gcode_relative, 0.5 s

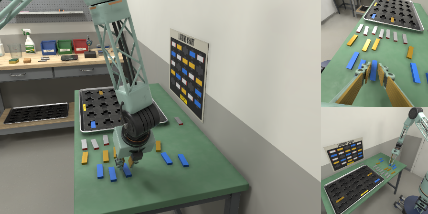R 653 76 40, -7 57 -82, 99 11 0, 29. Base. Camera 534 -812 651, 26 88 -39, 96 -28 0

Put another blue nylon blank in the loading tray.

G91 G1 X-0.5 Y-0.2 Z-7.2
